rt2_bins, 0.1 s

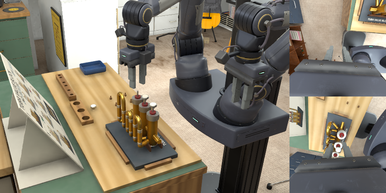R 433 82 1082, 0 0 -100, -94 -34 0, 33. L 267 378 1124, -1 0 -100, 0 -100 0, 29. Base. Camera 856 996 1583, -39 -79 -48, -90 44 1

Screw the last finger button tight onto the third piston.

0 134 111 126 128 128 159 172 128 128 128 128 128 128 188 128 128 128
